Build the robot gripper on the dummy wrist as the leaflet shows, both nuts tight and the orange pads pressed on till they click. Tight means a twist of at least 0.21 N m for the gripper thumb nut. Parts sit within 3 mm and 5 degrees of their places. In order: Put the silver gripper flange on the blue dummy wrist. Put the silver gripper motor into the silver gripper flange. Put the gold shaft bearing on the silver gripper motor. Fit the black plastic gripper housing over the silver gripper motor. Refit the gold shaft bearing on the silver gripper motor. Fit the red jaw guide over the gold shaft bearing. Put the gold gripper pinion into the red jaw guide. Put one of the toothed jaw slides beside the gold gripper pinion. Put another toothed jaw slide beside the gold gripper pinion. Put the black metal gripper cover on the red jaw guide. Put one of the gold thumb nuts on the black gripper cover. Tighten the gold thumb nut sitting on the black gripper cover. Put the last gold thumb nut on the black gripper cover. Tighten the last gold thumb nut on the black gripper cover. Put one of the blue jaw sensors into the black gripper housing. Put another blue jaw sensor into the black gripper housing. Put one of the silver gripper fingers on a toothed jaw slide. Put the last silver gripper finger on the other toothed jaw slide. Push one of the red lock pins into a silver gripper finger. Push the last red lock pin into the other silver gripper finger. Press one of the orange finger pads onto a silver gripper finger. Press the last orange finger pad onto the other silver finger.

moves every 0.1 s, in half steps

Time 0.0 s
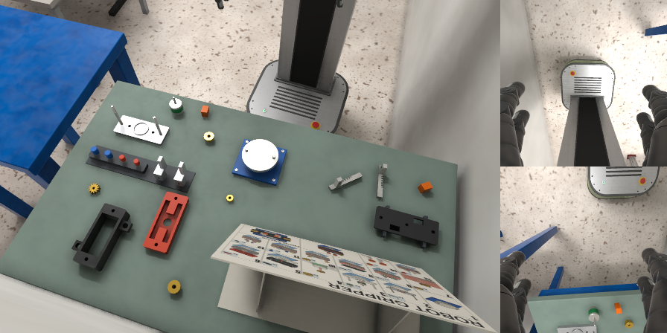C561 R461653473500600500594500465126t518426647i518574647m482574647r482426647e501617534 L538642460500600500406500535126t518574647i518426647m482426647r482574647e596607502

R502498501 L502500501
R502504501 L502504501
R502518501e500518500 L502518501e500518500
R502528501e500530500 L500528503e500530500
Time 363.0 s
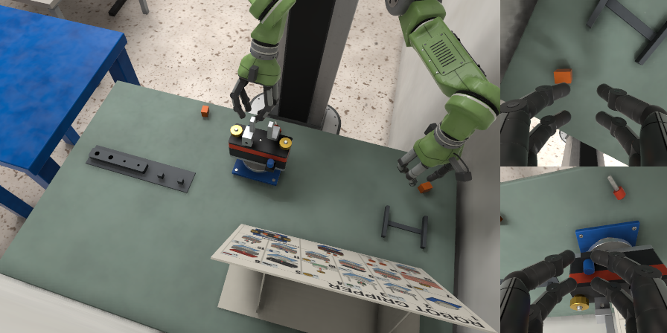C561 R497672387482593467588499452022t519481646i518518646m482518646r482481647e487628481 L596684351501600497403500474028t518522647i518477646m482478647r482523646e585618430

R449524562518578486500r500492500 L397500567493502499500t501500500i500501500m500501500r500499500
R440524542518582484500 L388502550494502498500t500501501
R428524527516584479500 L380504533496502499500t500503501
R414526519512584479500 L379504535494502501500
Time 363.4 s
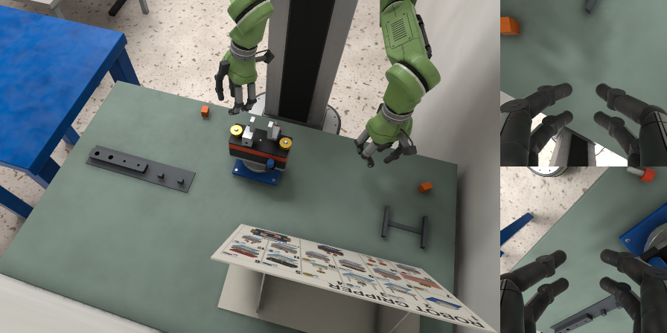C561 R484677398482598490544499410037t519474646i518527646m482527646r482473647e488628480 L571684362503600491403501476026t518521647i518479646m482480646r482521646e581621443

R404526516507580478500 L382502545494502501500
R409522526503574480500 L387500557494502501500
R425518538501566483500 L392500568493502499500
R447512535499550489500 L393500572493502499500
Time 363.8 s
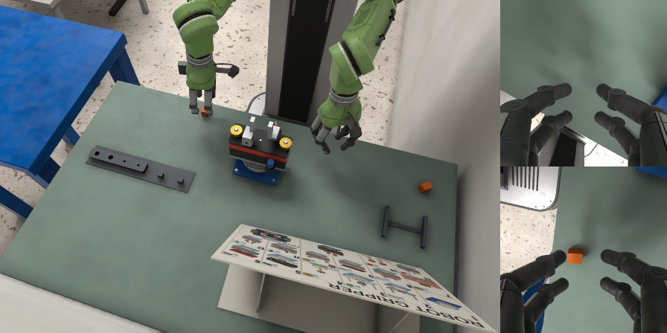C561 R465682403497600500489500401037t519474646i518527646m482527646r482473647e487629477 L546684373505599486403502477026t518521647i518479646m482479646r482521646e582622449

R469508527499532494500 L397500570493502502500
R487504513500516497500 L400502554494502501500
L405502535496500502500
R500500500 L424500519496500502500
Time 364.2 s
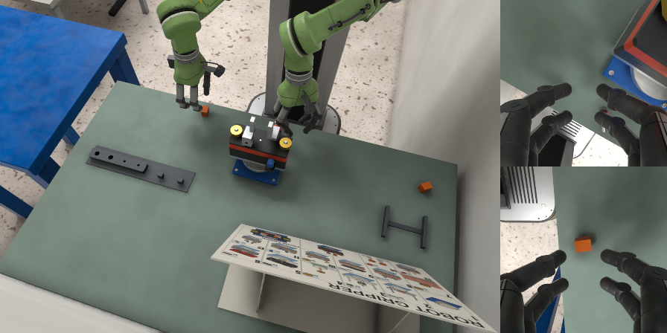C561 R461684407500600500473500404037t519474646i518527646m482527646r482473647e488630478 L524684384506598481403501478026t518521647i518479646m482479646r482521646e579623447

L449500511
L475498506
L494498505
L500498503
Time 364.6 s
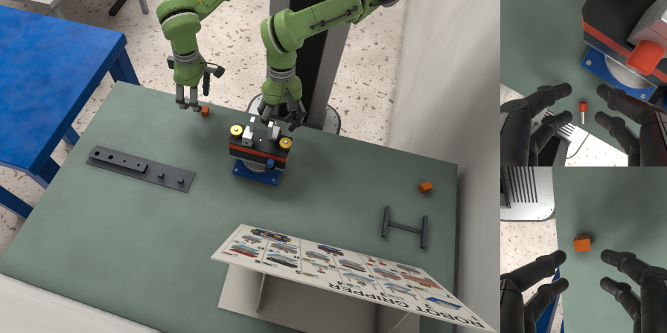C561 R460684407500600500474500404037t519474646i518527646m482527646r482473647e488630478 L517684386506598480402501478026t518521647i518479646m482479646r482521646e576623445

hold
hold
hold
R500500500 L500500500
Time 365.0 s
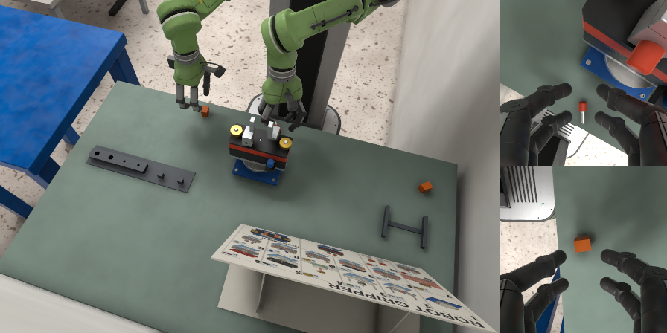C561 R460684407500600500474500404037t519474646i518527646m482527646r482473647e488630478 L517684385505598480402501478026t518521647i518479646m482479646r482521646e576623445

L501500498
R502498501
hold
hold
hold
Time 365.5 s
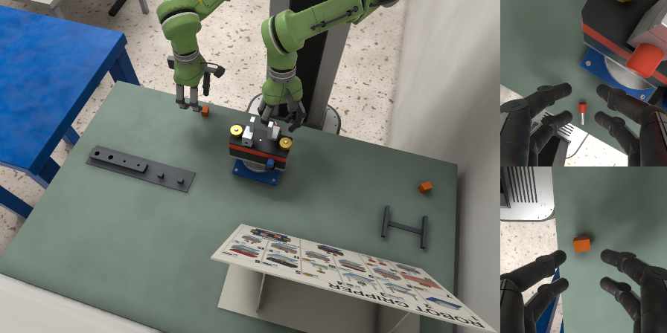C561 R460684407500600500474500404037t519474646i518527646m482527646r482473647e487630478 L517684385505598480402501478026t518521647i518479646m482479646r482521646e575623445

L502516504498496499500
L504532505497492500500
L502536504497494500500
L503534502497496500500
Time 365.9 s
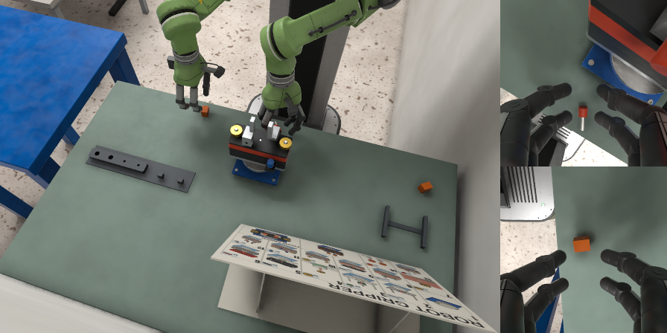C561 R460684406500600500474500404037t519474646i518527646m482527646r482473647e487630478 L518690386506598479403501474026t518521647i518479646m482479646r482521646e575625445

L503528502
L502524504t500497500i500502500m500503500r500498500
L500516503t500491500i500507500m500508500r500492500
Lt500498500i500501500m500502500r500498500
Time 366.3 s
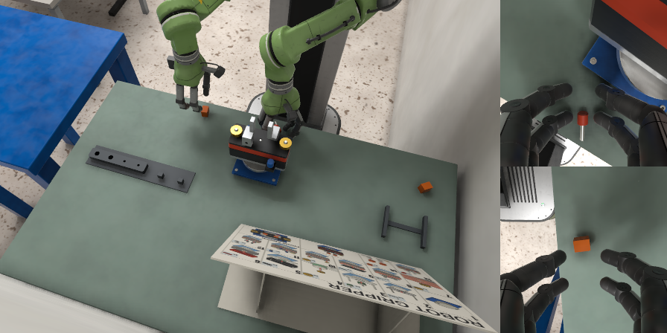C561 R460684407500600500474500404037t519474646i518527646m482527646r482473647e487630478 L518695386506597478404500473022t518518647i518480646m482481646r482519646e575626445

Lt500494498i500509497m500510497r500490497
Lt500488495i500518493m500519493r500482493
Lt500483493i500523490m500524490r500477490
L502500501t500488495i500518493r500481492
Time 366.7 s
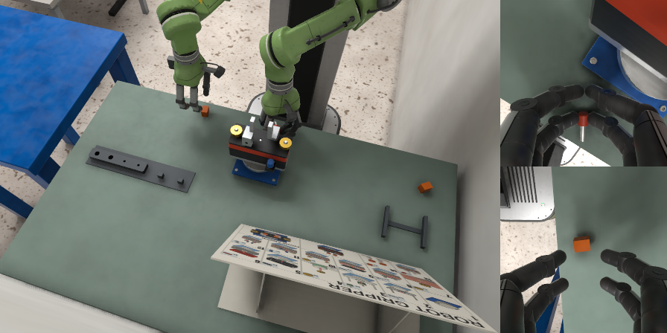C561 R460684406500600500474500404037t519474646i518527646m482527646r482473647e487630478 L518695386506597478404500473000t518507643i518495641m482488645r482512644e576626445

Li500510496
hold
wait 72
L502490501500498500500
L502482501500492500500
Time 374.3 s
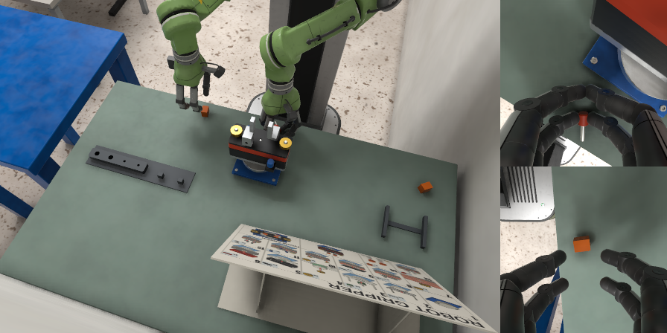C561 R460684407500600500474500404037t519474646i518527646m482527646r482473647e487630478 L518695386506597479404500473000t518507643i518496642m482488645r482512645e576626445

L502486501502474501500
L505494504504452501500
L506496505508432503500
L506496505506418505500
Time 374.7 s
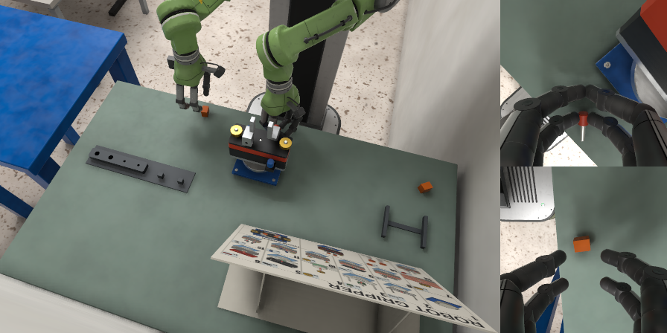C561 R460684407500600500474500404037t519474646i518527646m482527646r482473647e487630478 L519693386511598485418500442000t518507643i518496642m482488645r482512645e573626443

L506496505505412506500
L504498508505410506500
L500498510504410508500
L494498511501410508500
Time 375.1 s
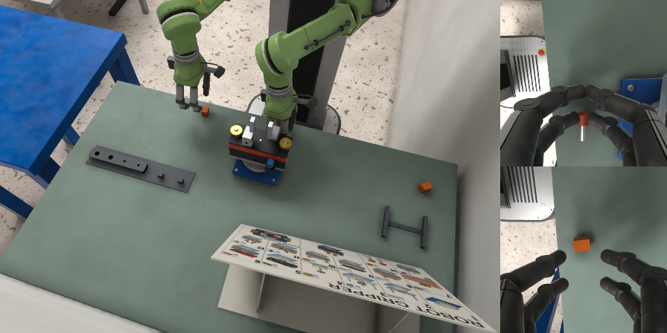C561 R460684407500600500474500404037t519474646i518527646m482527646r482473647e487630478 L519693388512599497474500404000t518507643i518496642m482488645r482512645e571627440

L491500511501410508500
L491500511501410508500
L493502512499408507500
L491500511497408508500
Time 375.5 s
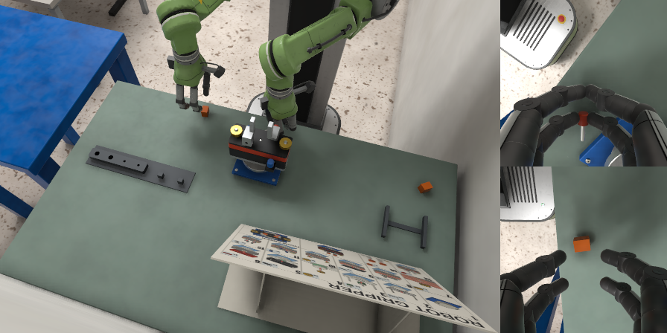C561 R460684407500600500474500404037t519474646i518527646m482527646r482473647e487630478 L517693391506600503542500409000t518507643i518496642m482488645r482512645e571629440

L491500511495412506500
L490500510496416505500
L485500503495428504500
L481500498496442502500
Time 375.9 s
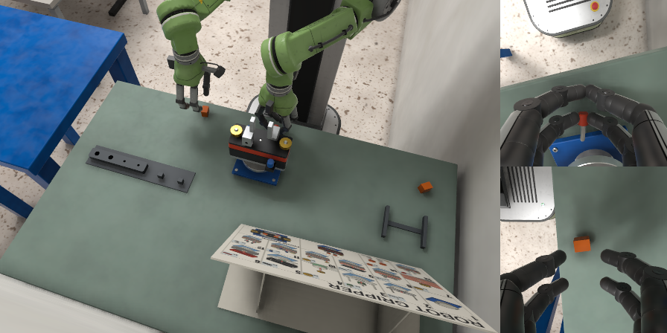C561 R460684407500600500474500404037t519474646i518527646m482527646r482473647e487630478 L514693392501600501587500451000t518507643i518496642m482488645r482512645e572631441

L483500489499460502500
L485500481499476502500
L490500477499488502500
L493498479
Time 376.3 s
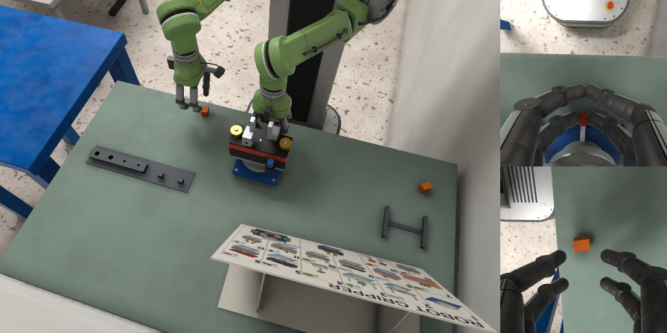C561 R460684406500600500474500404037t519474646i518527646m482527646r482473647e487630478 L510693388500600500596500471000t518507643i518496642m482488645r482512645e569630438

L499498489
hold
hold
hold
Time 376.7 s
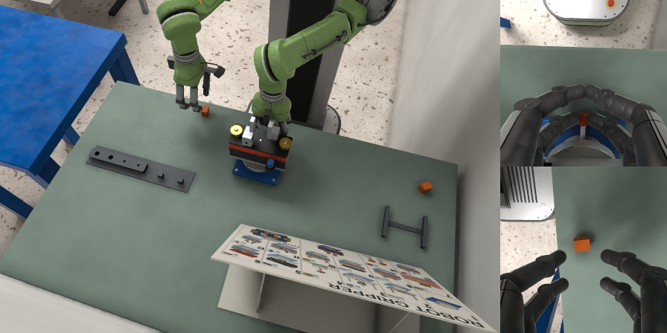C561 R460684407500600500474500404037t519474646i518527646m482527646r482473647e488630478 L510693386500600500596500471000t518507643i518496642m482488645r482512645e568630437

hold
L500500500
hold
hold
L503498502497500500500
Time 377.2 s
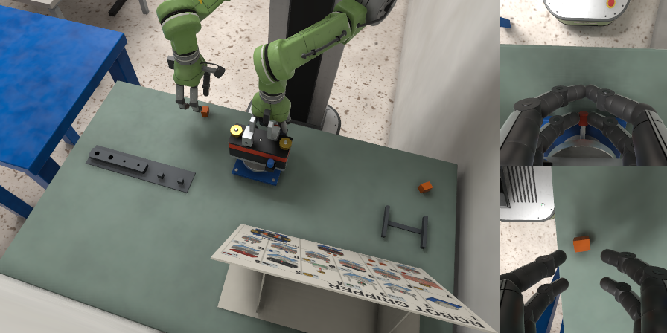C561 R460684406500600500474500404037t519474646i518527646m482527646r482473647e487630478 L510693386500600500596500471000t518507643i518496642m482488645r482512645e568630437

L502498504485500503500
L501500506471500508500
R502498501 L504502508466500511500
L502500507465500513500
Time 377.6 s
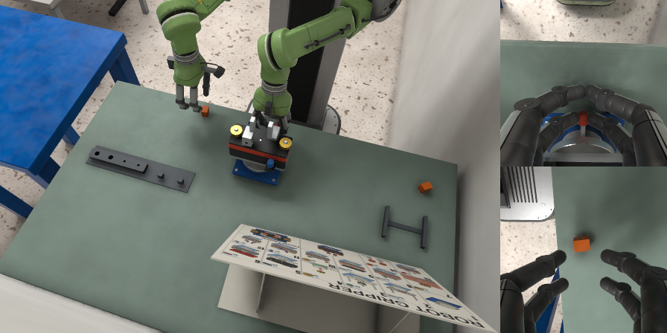C561 R460684406500600500474500404037t519474646i518527646m482527646r482473647e487630478 L510694386495598482596500471000t518507643i518496642m482489645r482511645e575632444

L502500504466500511500
L502502504466500511500t500491496i500511495m500513494r500487494
L502502504463500512500t500492497m500513495r500487495
L502500504466500511500t500506503i500492504m500493504r500507504
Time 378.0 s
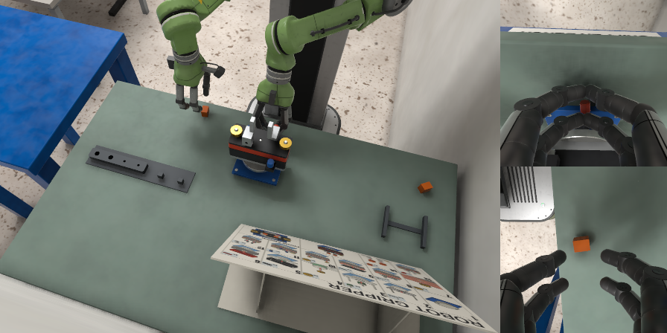C561 R460684406500600500474500404037t519474646i518527646m482527646r482473647e487630478 L510694386488589457596499471000t518507643i518496642m482495643r482506643e585634451

L502500504481500508500t500500501i500500501m500501500r500498500
Lt500504503i500494504m500495503r500505503
Lt500499500i500500501m500502500r500498500
Lt500502501i500496502m500496502r500503502
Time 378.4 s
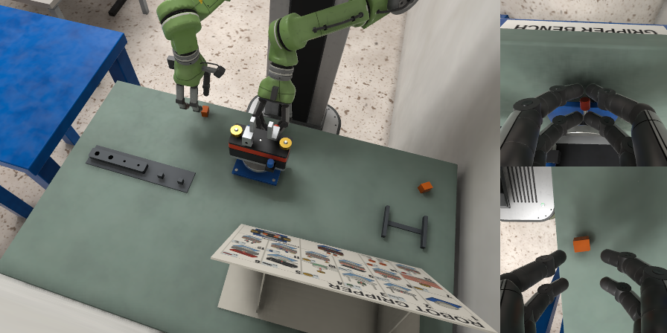C561 R460684406500600500474500404037t519474646i518527646m482527646r482473647e487630478 L510694386485585450596500471002t518510646i518491645m482492646r482509646e588634453

L500498500501500498500t500504500i500495501m500494501r500505501
L503498500514500495500t500510501i500489501m500488501r500511501
L504496498527500491500t500511501i500489501m500488501r500512501
L502496497534500489500r500509500
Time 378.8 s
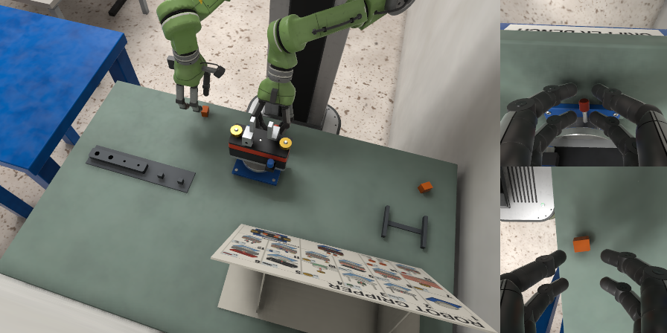C561 R460684406500600500474500404037t519474646i518527646m482527646r482473647e487630478 L510694386488590459596500471019t518518647i518483646m482483646r482517647e584634451

L500496497534500489500
L500500497534500489500i500498500
L501502496534500489500
L499502494533500490500
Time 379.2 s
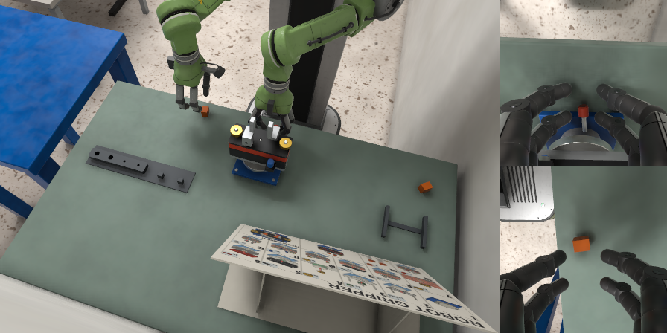C561 R460684406500600500474500404037t519474646i518527646m482527646r482473647e487630478 L510694386495599484596500471026t518522647i518479647m482478647r482522646e574632443

L499502494530500491500
L501506496523500493500
L500508497514500495500
L500508500
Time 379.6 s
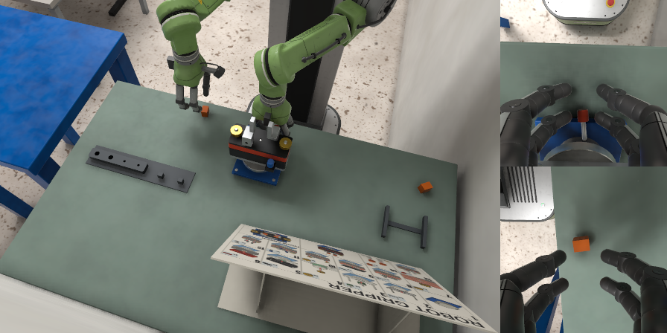C561 R460684406500600500474500404037t519474646i518527646m482527646r482473647e487630478 L510695385500600501596500471027t518522647i518479647m482478647r482522646e567630436

L502506501
hold
hold
hold
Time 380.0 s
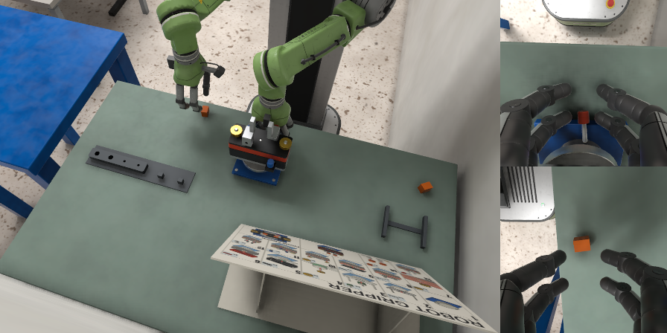C561 R460684407500600500474500404037t519474646i518527646m482527646r482473647e487630478 L510696385500600501596500471027t518522647i518479647m482478647r482522646e567630436

Lt500496500i500503500m500503500r500498500
Lt500494500i500509500m500509500r500492500
Lt500494500i500505500m500511500r500489500
Lt500494500i500505500m500506500r500495500
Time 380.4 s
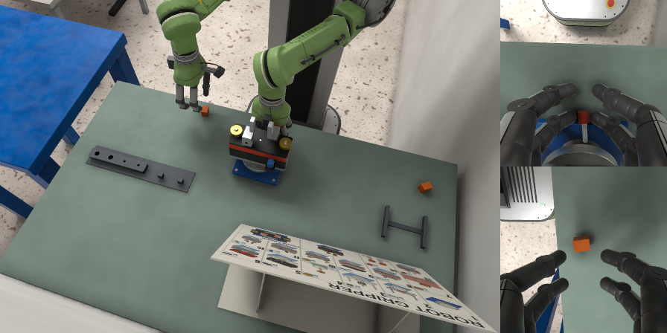C561 R460684406500600500474500404037t519474646i518527646m482527646r482473647e487630478 L510696385500600501596500471015t518516647i518484647m482485647r482514647e567630436

Lt500495500i500505500m500505500r500495500
Lt500496498i500507498m500505498r500495498
Lt500493496i500512495m500512495r500488495
Lt500491495i500514493m500516493r500485493
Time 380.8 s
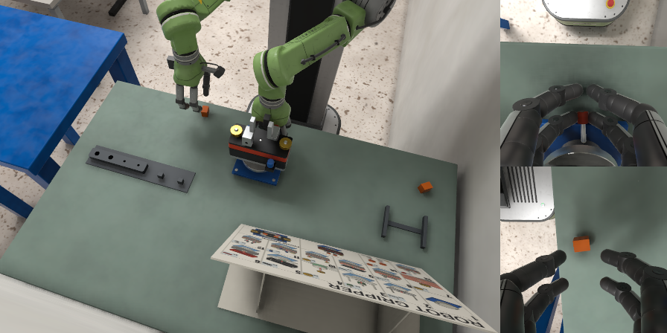C561 R460684406500600500474500404037t519474646i518527646m482527646r482473647e487630478 L510696385500600501596500471000t518509644i518493644m482487646r482512646e567630436

Lt500494497i500510495m500514494r500487494
Lt500496499i500507497m500515494r500486494
Lt500495498i500507497m500516493
Lr500485494
Lt500496498r500486494
Li500506497m500514494
Lr500487494
Lt500497498i500505497
L502498504
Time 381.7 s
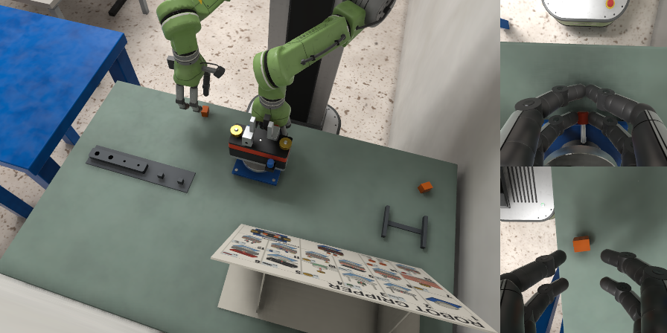C561 R460684406500600500474500404037t519474646i518527646m482527646r482473647e487630478 L510696385500600501596500471000t518507644i518495643m482488646r482512646e567630436

L504494508
L504490518504500498500t500495498i500507497m500515493r500486494
L503490532510500497500t500494498i500508497m500517493r500484493
L501492544518500496500i500509496m500517492r500483492
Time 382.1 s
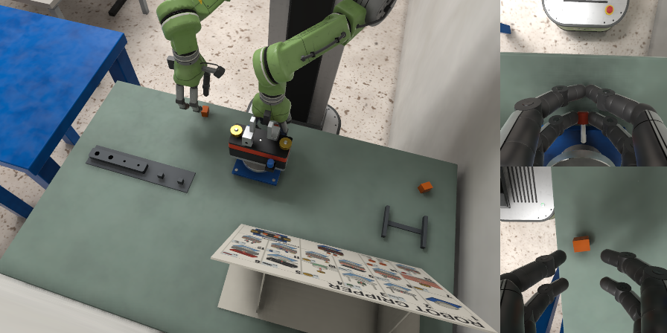C561 R460684406500600500474500404037t519474646i518527646m482527646r482473647e487630478 L511695389502600505596500471000t518507644i518495643m482488646r482512646e568630437

L497492549526500492500
L493496545530500491500t500495498i500508496m500516493r500485493
L490500538530500491500t500496498i500507497m500515494r500486494
L492500527527500491500i500506497m500514494
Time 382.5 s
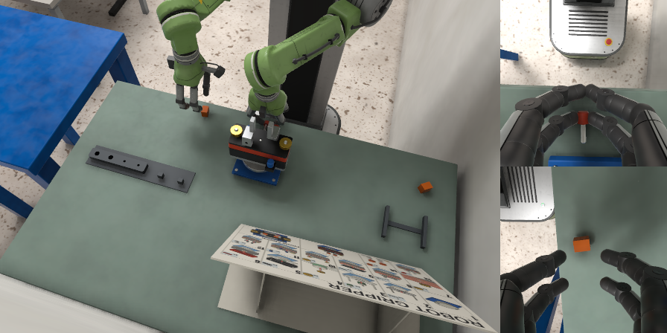C561 R460684406500600500474500404037t519474646i518527646m482527646r482473647e487630478 L509694399508596525596500471000t518507644i518495643m482488646r482512646e563628433

L493502515523500493500t500497498r500487494
L498502506514500495500i500505497
L500502503m500513495r500487495
L503502502t500496498i500506497m500514494r500486494
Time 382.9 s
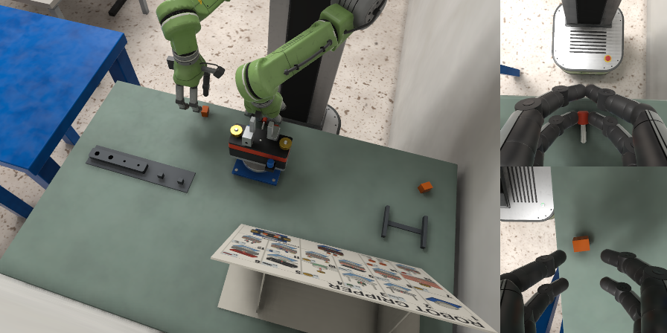C561 R460684406500600500474500404037t519474646i518527646m482527646r482473647e487630478 L508694401511593536596500471000t518508644i518495643m482488646r482512646e559626429

Lt500495498i500507497m500515494
Lt500499500i500502499m500510496r500490496
Lt500506502i500492502m500500499r500500499
Lt500511503i500486504m500494501r500506501
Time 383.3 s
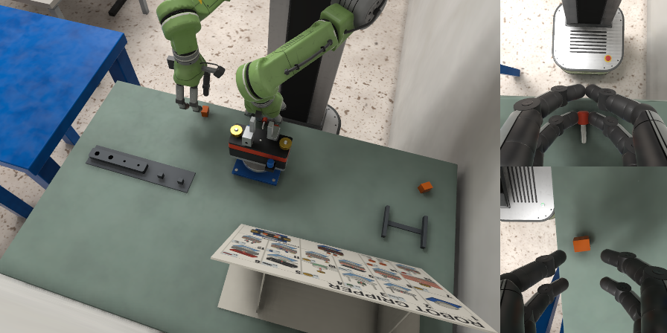C561 R460684406500600500474500404037t519474646i518527646m482527646r482473647e487630478 L508695401511593536596500471002t518510645i518492644m482487645r482513645e559627429

Lt500511502i500486503m500492501r500507501
Lm500492501r500508501
Li500496501m500492502r500508502
hold
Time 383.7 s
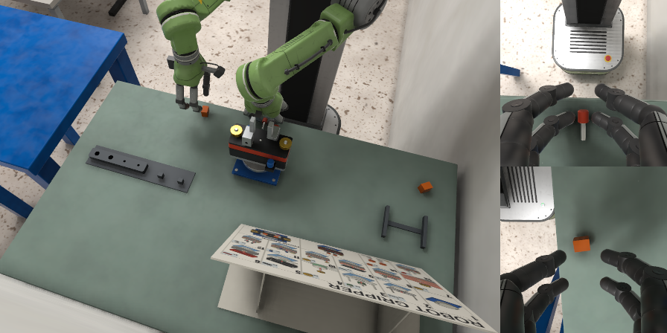C561 R460684406500600500474500404037t519474646i518527646m482527646r482473647e487630478 L508694401511593536596500471023t518520646i518481647m482482646r482519646e559627429

Lm500494502r500506502
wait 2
L504502505486498505500
L505500509470498509500
L506502512463498512500
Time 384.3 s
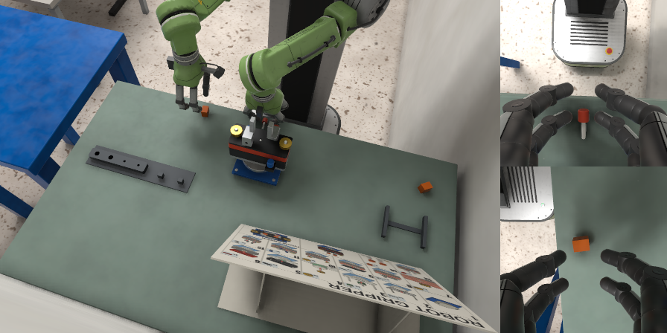C561 R460684406500600500474500404037t519474646i518527646m482527646r482473647e487630478 L508695402508596526596500472023t518520646i518481647m482478647r482522647e564629434

L504502511463498512500m500499500r500501500
L504504508463498512500m500503499r500497499
L504506505463500512500
L504506505463500512500r500497499
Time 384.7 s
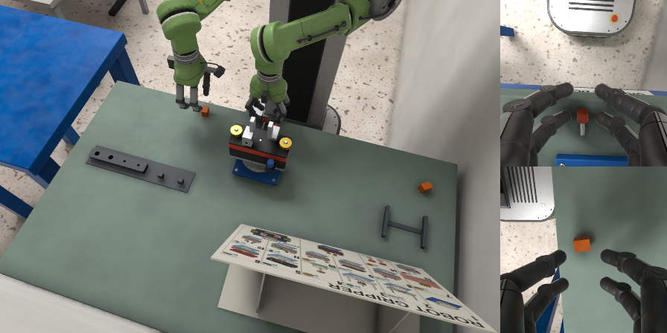C561 R460684407500600500474500404037t519474646i518527646m482527646r482473647e487630478 L509696403499600498596500473023t518520646i518481647m482479647r482521647e575632445

L502506507463498512500m500502500
L502506507463498512500
L502506507461498510500r500499500
L501508506463500512500
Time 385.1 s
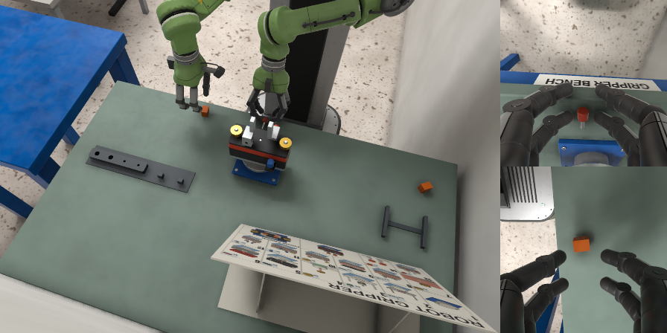C561 R460684406500600500474500404037t519474646i518527646m482527646r482473647e487630478 L509697403492595469597500475023t518520646i518481647m482480647r482520646e585634451

L502510504467500510500
L503508502481500505500
L502504501493500502500
hold
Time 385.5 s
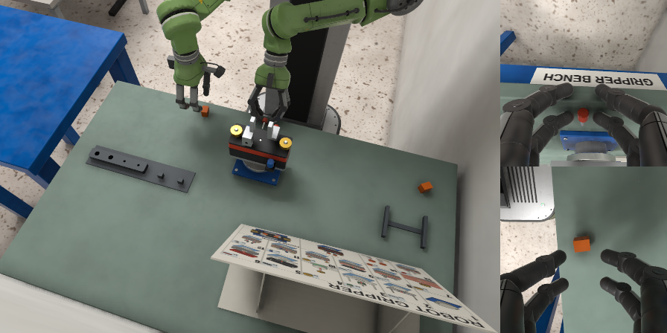C561 R460684406500600500474500404037t519474646i518527646m482527646r482473647e487630478 L509698403488588454597500474023t518520646i518481647m482481647r482520646e590634452

hold
L502504501t500498500i500503500m500503500r500498500
Lt500496500i500506500m500505500r500495500
Lt500496500
Lt500496500i500506500m500505500r500495500
